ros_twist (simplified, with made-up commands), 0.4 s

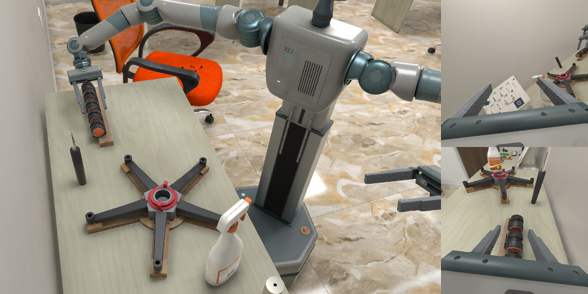R 492 -670 110, 41 68 -61, 82 -56 -8, 76. L 562 404 466, 68 -73 -7, -69 -60 -42, 128. Base. Camera 1264 358 1092, -64 -35 -68, -56 82 9

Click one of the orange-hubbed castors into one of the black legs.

right_twist: {linear: {x: 0.000, y: -0.001, z: -0.096}, angular: {x: 0.00, y: 0.00, z: 0.03}}
right_gripper: {position: 0.076}
left_twist: {linear: {x: 0.000, y: 0.001, z: 0.000}, angular: {x: 0.00, y: 0.00, z: 0.00}}
left_gripper: {position: 0.128}
cmd_vel: {linear: {x: 0.000, y: 0.000}, angular: {z: 0.000}}
